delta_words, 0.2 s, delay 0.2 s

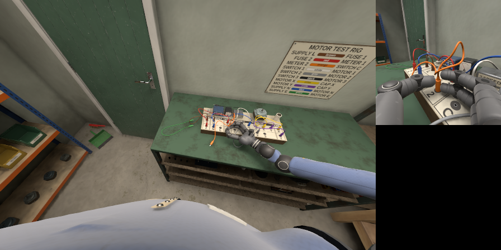R 273 672 517, -64 10 76, 76 7 64, 8, tips 0 -17 158, 15 13 159, -15 15 160. Base. Camera 752, 0 79 62, 100 1 0

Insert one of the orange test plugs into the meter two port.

R right 2 up 1 near 2 tipaway 0 open 13t500494500i500508501m500509500 B500500500
